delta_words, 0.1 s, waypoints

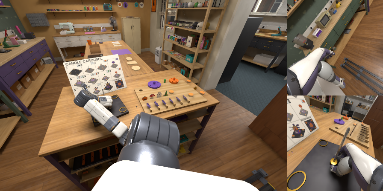R -256 531 586, -18 91 36, 86 -4 51, 12, tips 15 28 124, 16 64 125, 6 45 63, -10 43 56, -22 42 51. L -549 330 -314, 0 100 0, 99 0 -16, 96, tips 15 12 123, 21 -106 124, 4 -106 125, -13 -107 122, -28 -104 102. Base. Head -81 37. Camera 577, 0 61 80, 100 0 0

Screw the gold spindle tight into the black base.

R left 1 close 12t502506499i501494498m500499500r500499500l500500500 L right 0 B500500500 E505500
